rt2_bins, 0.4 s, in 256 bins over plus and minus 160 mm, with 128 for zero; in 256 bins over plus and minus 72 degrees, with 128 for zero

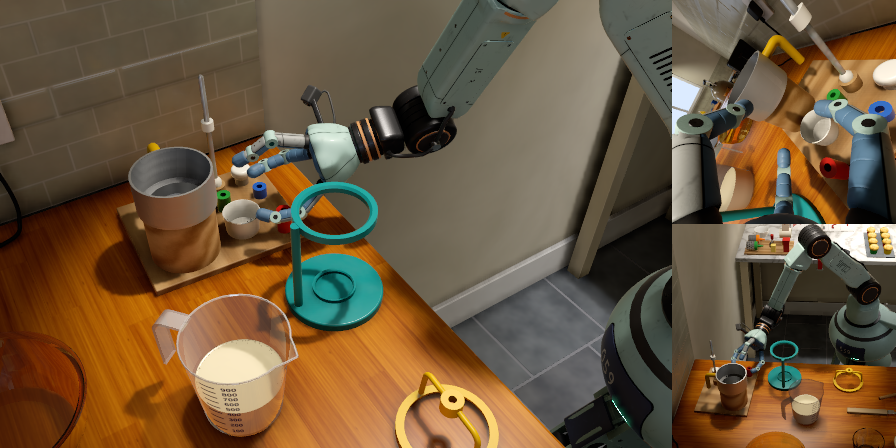R 558 -223 108, 95 10 -30, -28 -19 -94, 78, tips 0 -47 147, 40 23 146, -40 23 146. Base. Camera 502 537 713, -6 -74 -67, -100 7 0

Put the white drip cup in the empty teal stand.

0 130 123 120 141 128 120 115 128 128 128 128 128 128 128 128 128 128 128 128
